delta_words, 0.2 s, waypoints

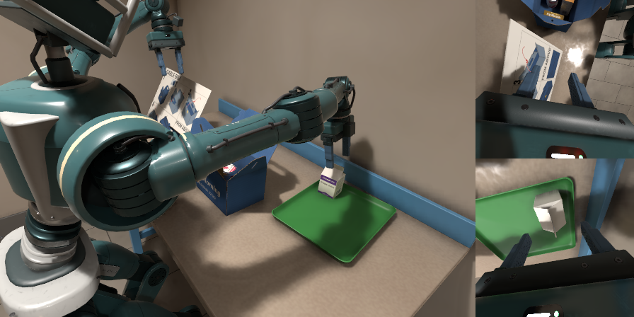R 313 404 727, 18 98 -11, 71 -5 70, 87. L -214 210 955, 20 94 -28, -81 0 -58, 50. Base. Camera 536, 1 49 87, 100 -3 0

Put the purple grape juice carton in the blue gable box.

R left 1 down 36 away 1 tipaway 0 L right 0 B500500500
